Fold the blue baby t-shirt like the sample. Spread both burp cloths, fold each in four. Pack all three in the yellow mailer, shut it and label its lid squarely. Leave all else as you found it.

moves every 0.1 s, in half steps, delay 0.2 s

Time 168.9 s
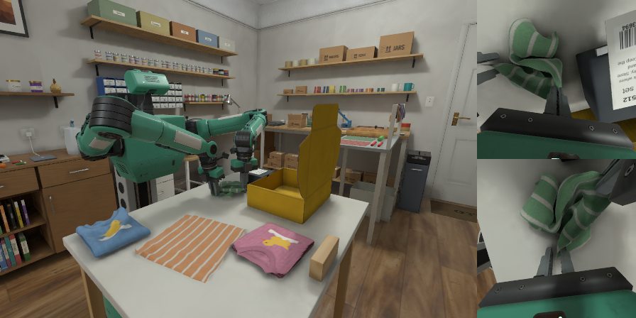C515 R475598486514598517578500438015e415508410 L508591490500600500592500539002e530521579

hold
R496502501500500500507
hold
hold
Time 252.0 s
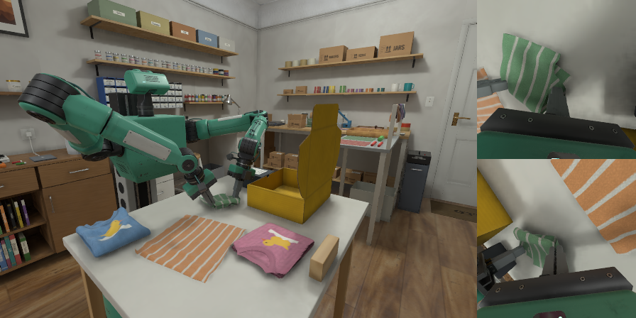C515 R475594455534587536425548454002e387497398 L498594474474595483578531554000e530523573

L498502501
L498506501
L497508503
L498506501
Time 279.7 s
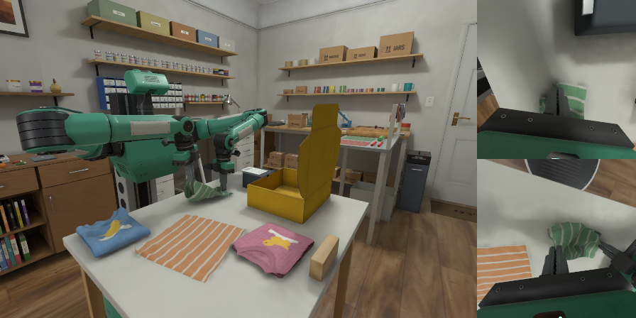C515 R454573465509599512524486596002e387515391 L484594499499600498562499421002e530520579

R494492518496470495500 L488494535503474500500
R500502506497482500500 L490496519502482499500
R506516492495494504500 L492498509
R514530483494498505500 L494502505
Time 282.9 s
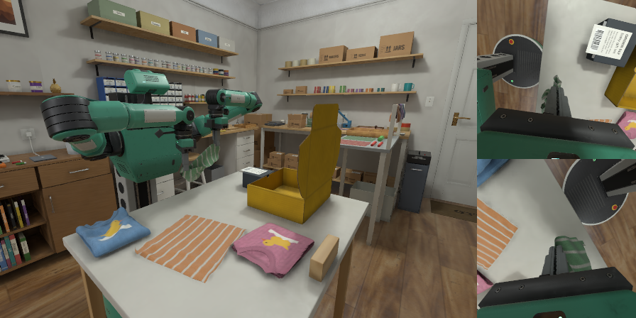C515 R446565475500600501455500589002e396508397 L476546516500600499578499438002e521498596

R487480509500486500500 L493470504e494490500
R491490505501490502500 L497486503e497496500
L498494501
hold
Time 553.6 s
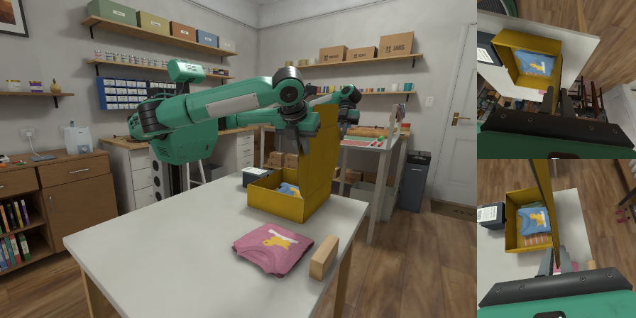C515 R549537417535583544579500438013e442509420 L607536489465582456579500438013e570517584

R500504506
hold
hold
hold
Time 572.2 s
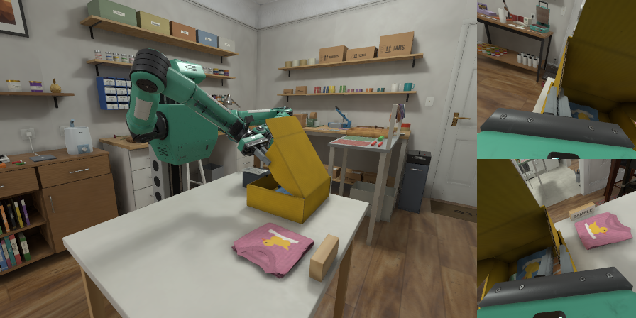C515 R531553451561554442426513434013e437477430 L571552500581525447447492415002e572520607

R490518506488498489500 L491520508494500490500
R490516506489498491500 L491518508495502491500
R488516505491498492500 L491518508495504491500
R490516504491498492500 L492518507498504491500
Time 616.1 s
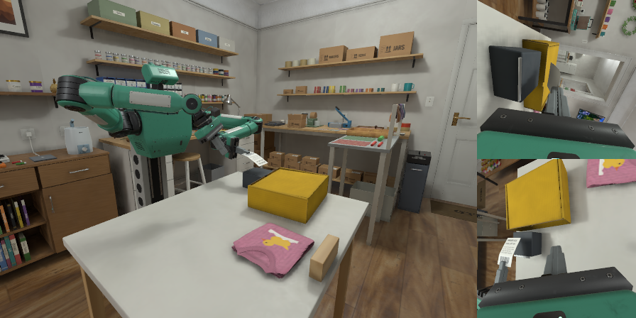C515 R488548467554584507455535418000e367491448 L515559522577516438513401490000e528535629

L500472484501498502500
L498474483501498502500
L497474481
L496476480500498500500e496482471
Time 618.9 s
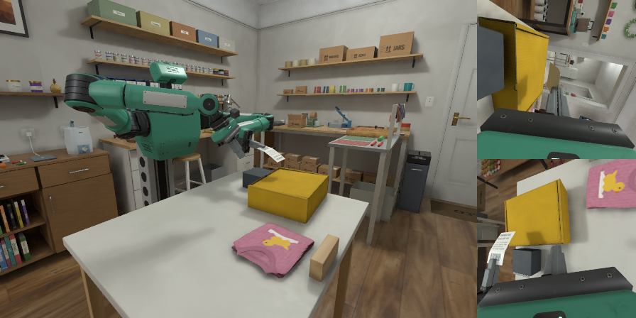C515 R507548452554584507455536418000e386491433 L533547499579520442516402488000e546529603

B540500501
B530500500
B519500500
hold
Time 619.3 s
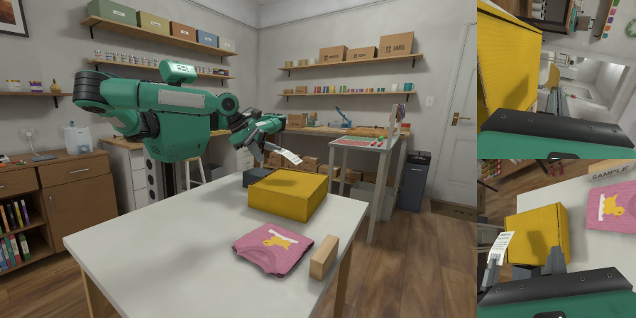C515 R522548439554584507456536418000e401491420 L548547486580520443516402488000e560529591

hold
hold
hold
hold
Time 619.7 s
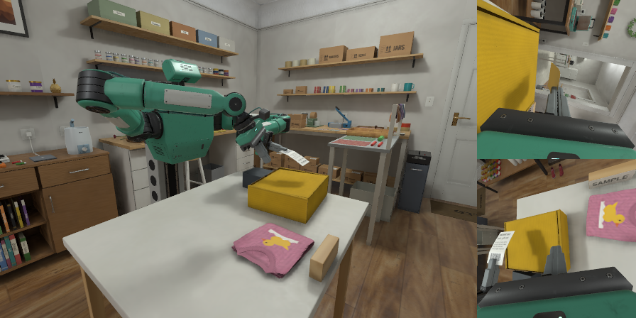C515 R526548436553584507456536418000e404491417 L552547483580520443516402488000e564528588

hold
hold
hold
hold
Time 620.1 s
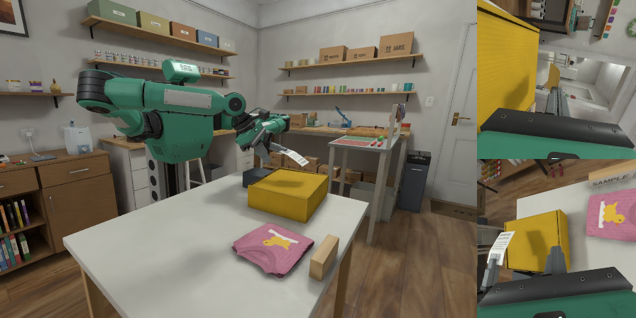C515 R526548437553584507456536418000e405491417 L552547483580520443516402488000e564529588

hold
L499504498501500502500
L497508497
L498510494501498504500
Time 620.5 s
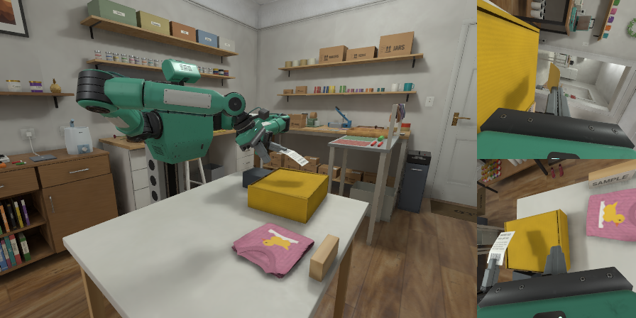C515 R525548437554584507456535418000e405491417 L551547484580520443516402488000e564529588

L496512493
L498516491503498503500
L498518491503498503500
L496518490503498503500
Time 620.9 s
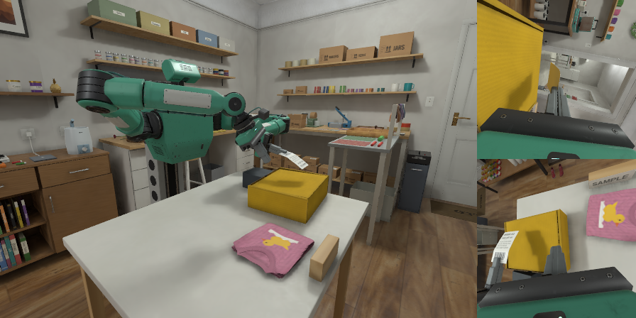C515 R525548437554584507456535418000e405491417 L551549482580522444518402488000e564530586

L496518490501498504500
L496518490
L498518489503500503500
L498516491503500503500
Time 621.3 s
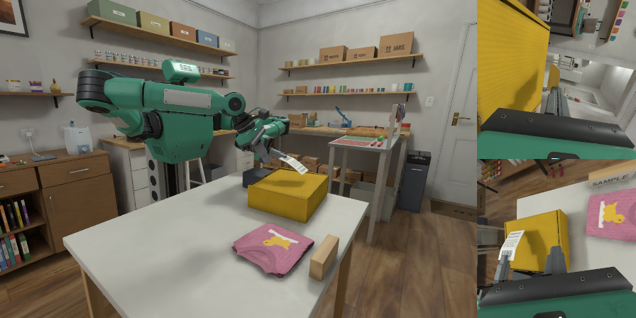C515 R525548437554584507456535418000e405491417 L551553480580525445521403486000e563532583

L498516491501498504500
L498514491501498504500
L498512494
L497510497503500503500
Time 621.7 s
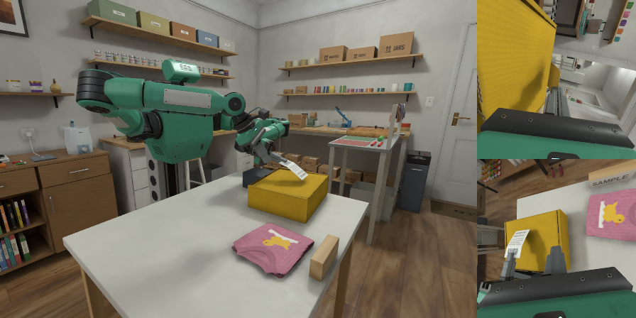C515 R525548437554584507456535418000e405491417 L551558477580528446524404485000e562535581

L497508497503498503500
L499502498
hold
hold
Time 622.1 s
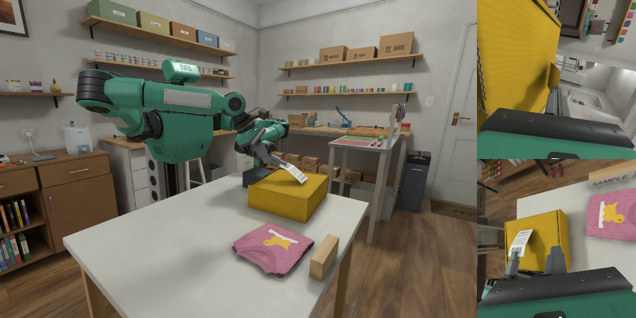C515 R525548437554584507456535418000e405491417 L550560475579531448526405484000e561536579

R505498506500500503500 L500500503e501496502
R511500509499502508500 L500504503e501498502
R516500512499502511500 L500506503e500502500
R517502514499502511500 L498508501
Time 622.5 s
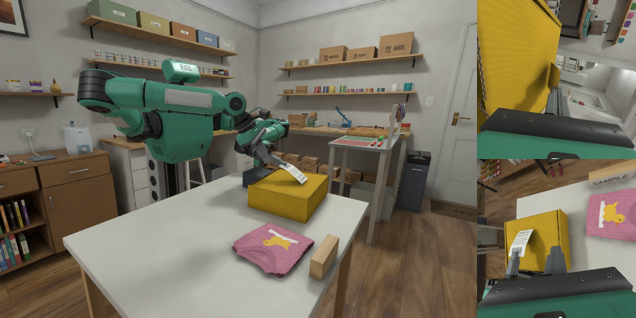C515 R526548437552585507455535418000e405491417 L550560475579531448526405484000e561536579

R519500515499502508500 L498506501
R519502515499502508500 L498508501
R522502516498502510500 L497506503501500502500
R523502517499502511500 L497506503501500504500
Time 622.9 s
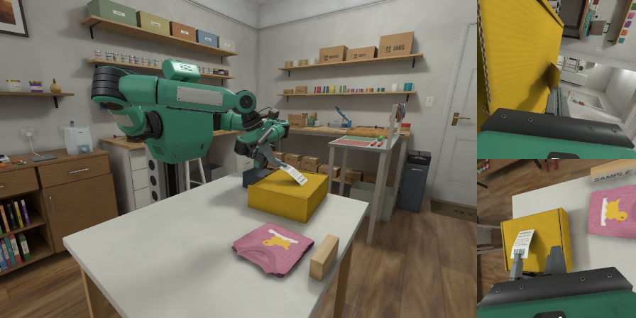C515 R530549439546588507452531418000e413489420 L550562475580531448526405484000e561536579

R524502519501502510500 L495504504502500506500
R524502519499504508500 L495506504504500505500
R521504519499504508500 L495504504503500503500
R520504520498502510500 L495504504501500504500
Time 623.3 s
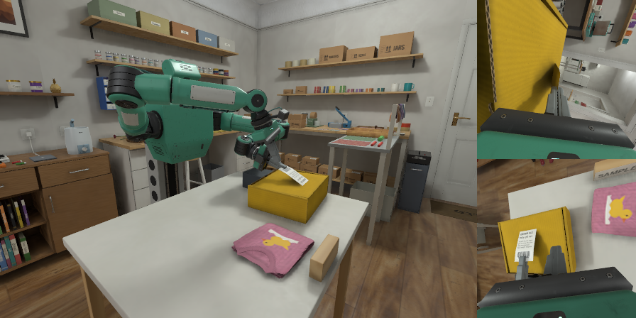C515 R536550443539592506448527419000e422488424 L550564476579534448529406482000e561537579

R521506521499500511500 L494504505502500506500
R524506522498500510500 L495506504504500505500
R524508524498498510500 L495506504504500505500
R525510526498498510500 L495506504504500505500
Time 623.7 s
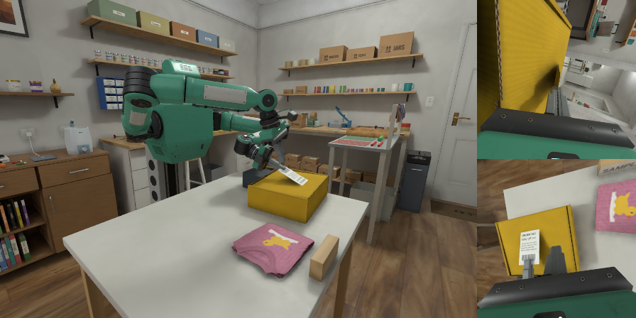C515 R540551447532595505445522420000e430488428 L549565476577537449532407480000e561537579

R526514530498498510500 L495504504502500506500
R528516532498498510500 L497506503502500506500
R529518530498498510500 L497506503504500505500
R529518530498500510500 L496506501505500506500
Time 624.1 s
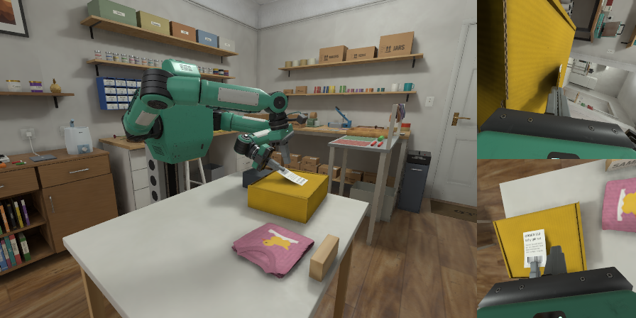C515 R545554451525597504444518419000e440489433 L549567477576541450535409478000e561538579

R526518530498500510500 L496506501504500507500
R526518530498498510500 L497506503502500506500
R526518530498498510500 L498506501504500505500
R526518530498498510500 L498504501504500505500
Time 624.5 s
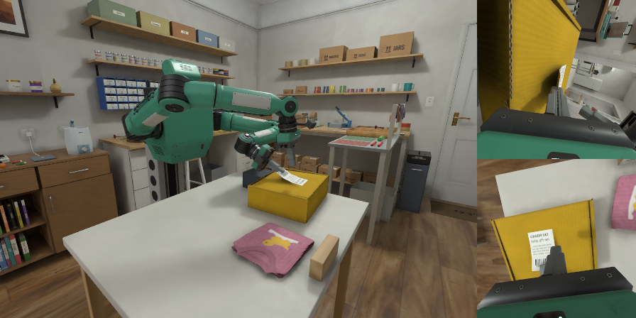C515 R553558458517599503444512418000e451491441 L548569477574546451539411475000e561538579

R524516527498498510500 L497504500502500506500
R521514524498500510500 L498504501502500506500
R518514524498500510500 L498504501504500505500
R516512521498498510500 L498502501505500506500
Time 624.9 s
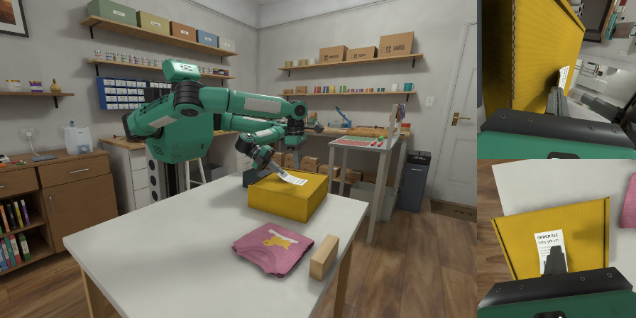C515 R558562464509600502445507417000e460495449 L548570477572550453543414473000e561539579

R513510515498498510500 L497502500504500507500
R509508511498498510500 L497500500502500506500
R504502507
hold
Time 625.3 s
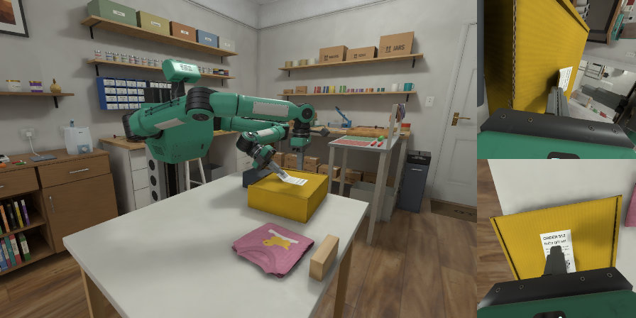C515 R562565467502600501445502417000e468500457 L548571477570555454546416471000e561539579

L497498500
hold
hold
hold
L496498498
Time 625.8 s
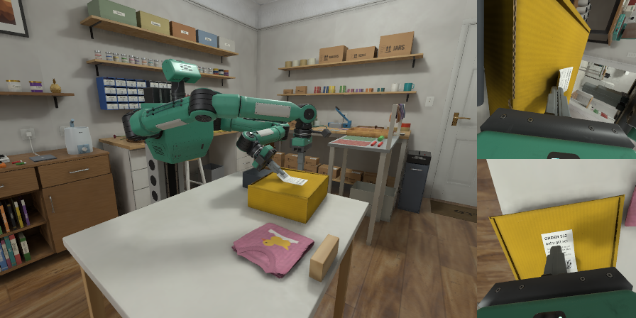C515 R563566468500600500445500416000e470501460 L548571477569556454547417470000e561539579

hold
L496500498
Le499494496
hold
hold
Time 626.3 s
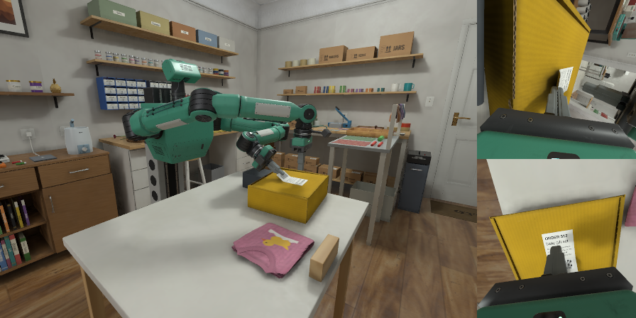C515 R563566468500600500445500416000e470501460 L548571477569556454547417470000e561539579

R497506500
R497514500
R497522500
R497526497
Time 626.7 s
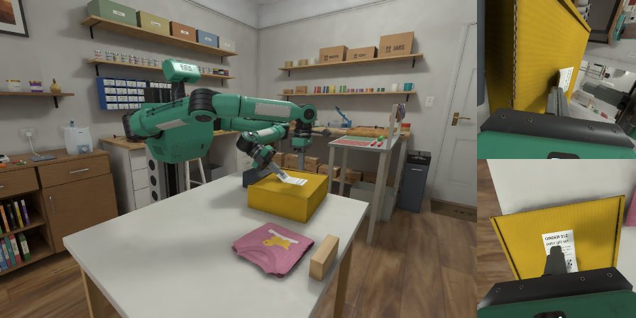C515 R563566468500600500445500416000e470501460 L548571477569556454547417470000e561538579

R497526497
R496524498
R497522500
R497520500
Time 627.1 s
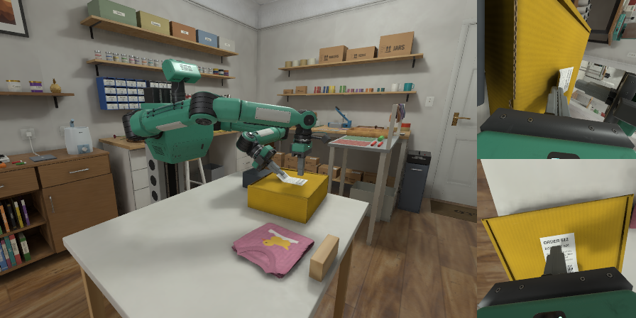C515 R563571468500600500445500416000e470504459 L548571477569556454547417470000e561538579

R498514501
R497510500
R497506500
R497506500
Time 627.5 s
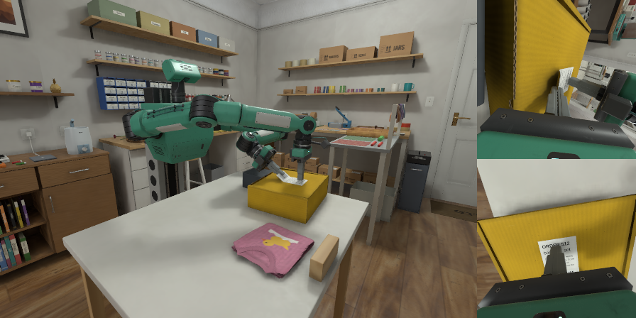C515 R563576468500600500445500416000e471506459 L548571477569556454547417470000e561538579

R496506501
R496506501
R497504500
R497506500
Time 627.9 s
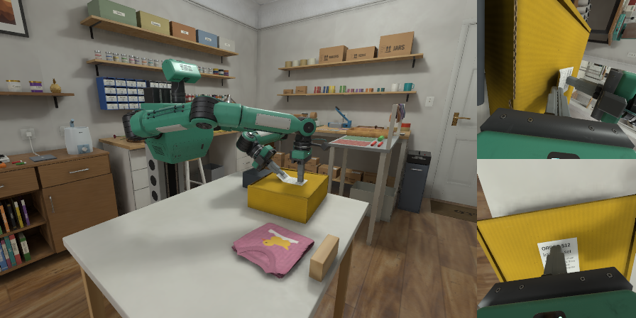C515 R563578468500600500445500416000e471507459 L548571477569556454547417470000e561538579

L497498500
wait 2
L499496498500500500510
hold
L500496497
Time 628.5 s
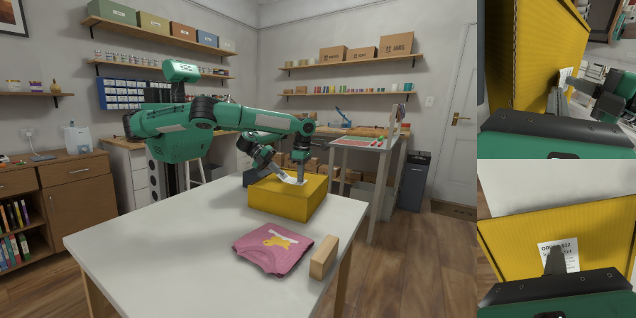C515 R563578468500600500445500416000e471507459 L548571477569556454547417470000e561538579

L502496499500500500504
L502494499
L500492500
L496492501
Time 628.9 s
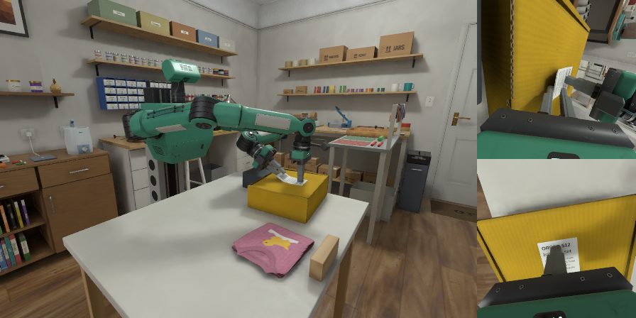C515 R563578468500600500445500416000e471507459 L548571476569556454547417470014e561538579

L493490504
L487488506
L482486510
L479486513
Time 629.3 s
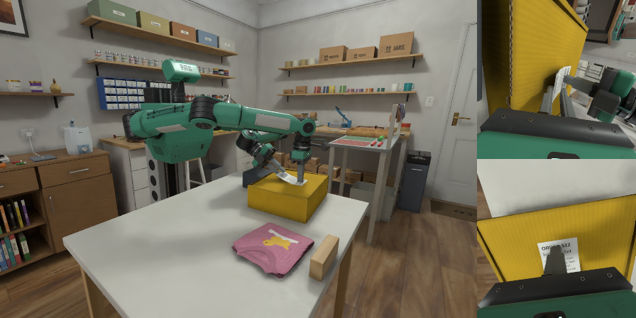C515 R563578468500600500445500416000e471507459 L548569477569556454547417470014e561537579

L478486514
L478484514
L479482513501502502511
L485480516503504503500
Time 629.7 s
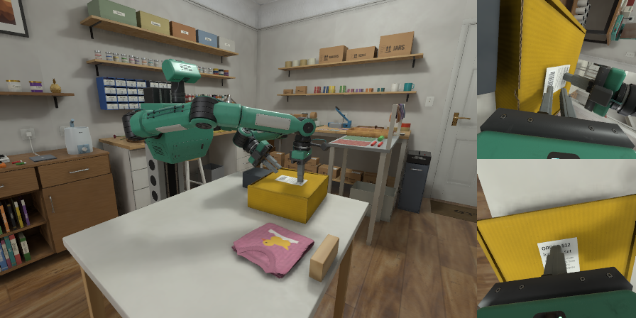C515 R563578468500600500445500416000e471507459 L544567479569556454547417470014e561536579

L494478521504506505510
L503474531505506506500
L510468542505506506510
L515464551505506506500
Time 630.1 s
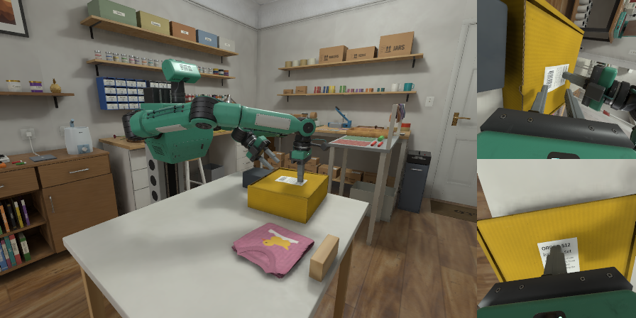C515 R563578468500600500445500416000e471507459 L541562484566558453548419467034e562534581

L520464554505508506509
L524462558505508506500e510474579
Re505502509 L526462560505506506509e507472581
L527462559505506506500
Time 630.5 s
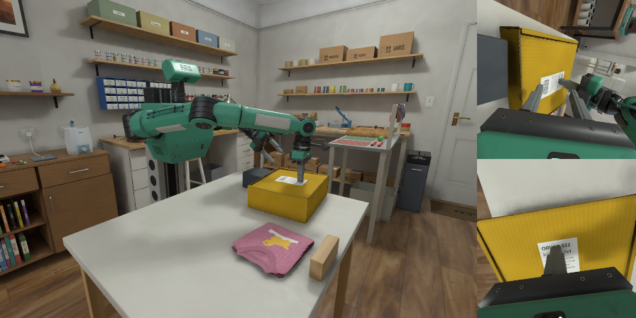C515 R563578468500600500445500416000e471507459 L545555495561563452550422461053e565530594

L529464557505506506509
L525470553505508506500
L524470546505508506509
L517476538505506506500
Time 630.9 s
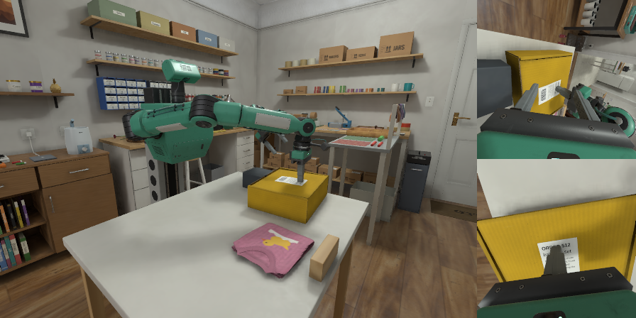C515 R563578468500600500445500416000e471506460 L551548507556567452551426456071e566525611

L511482528505506506500
L505490515
hold
hold
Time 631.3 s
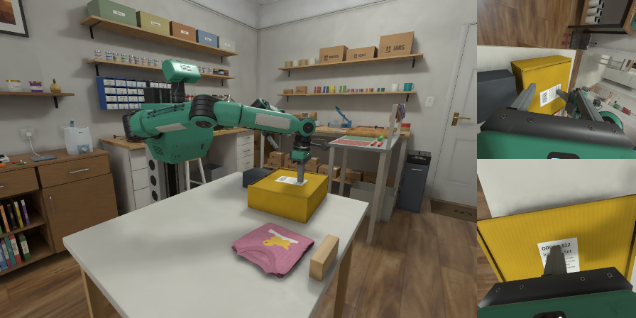C515 R563578468500600500445500416000e471506460 L555544514551571451552430451080e564523623

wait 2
R497498500
R497492500
R497486500
R494482502
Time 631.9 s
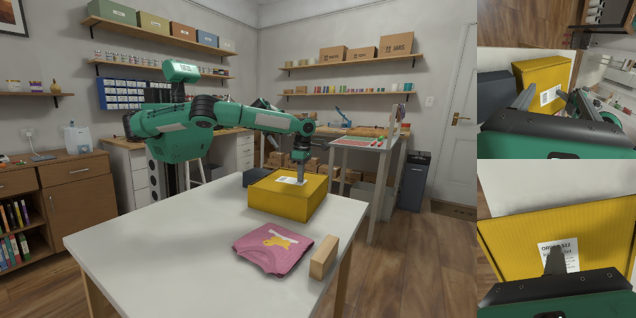C515 R563578468500600500445500416000e471506460 L555543515550571452552430451080e564523624

R487488506
R479494510
R472498516
R466498519
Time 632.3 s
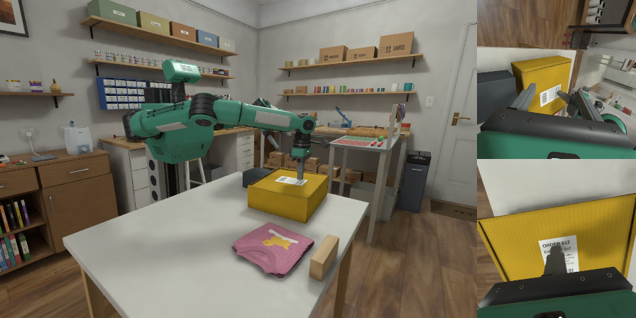C515 R562575468500600500445500416000e470504459 L555543515550571452552430451080e564522624

R468498518
R475500514
R485502507
R494506502
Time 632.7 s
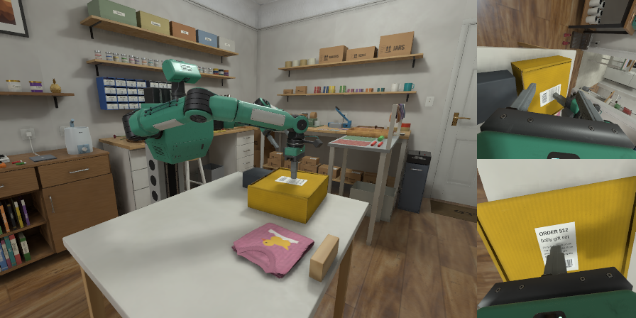C515 R556575472500600500445500416000e466501455 L555543515550571452552430451080e564522624

R497510500
R497512500
R497510500
R497508500
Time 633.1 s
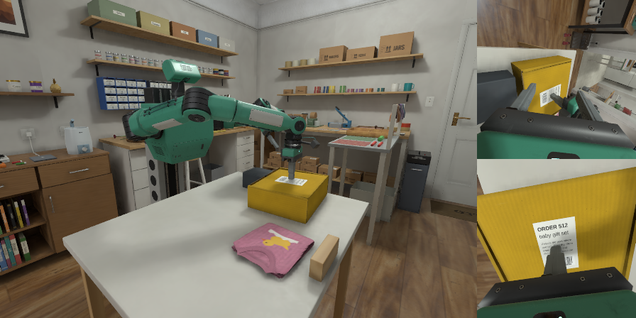C515 R555576473500600500445500416000e466501454 L555543515550571452552430451080e564522624

hold
hold
hold
hold
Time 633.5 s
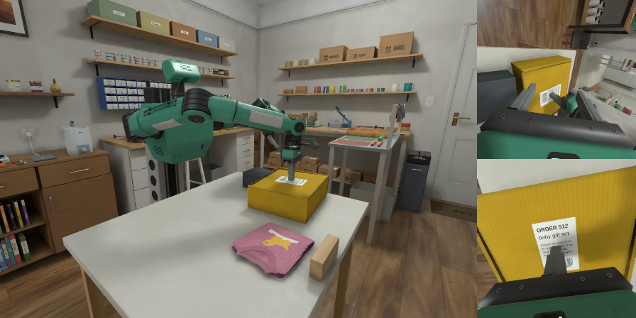C515 R555578473500600500445500416000e466501454 L555543515551571452552430451080e564522624

hold
R497500500
R497492500
R496486501
R494482502
R488486505
R482494510
